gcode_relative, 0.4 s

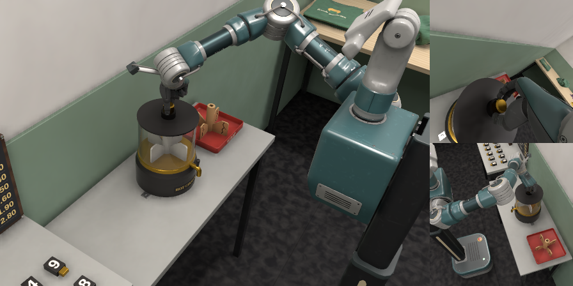R 591 -8 291, -1 0 -100, 52 -85 -1, 33, tips 15 23 124, 24 71 125, 6 71 126, -10 40 64, -22 39 58. Base. Camera -39 868 1054, 36 -68 -64, -84 -53 10

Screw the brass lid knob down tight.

G91 G1 X-1.5 Y0.0 Z-0.6 A0.7 B-0.3 C48.0 S33.7
M100 (ring) 0.1 1.2 2.4
M100 (little) 0.8 0.0 1.2
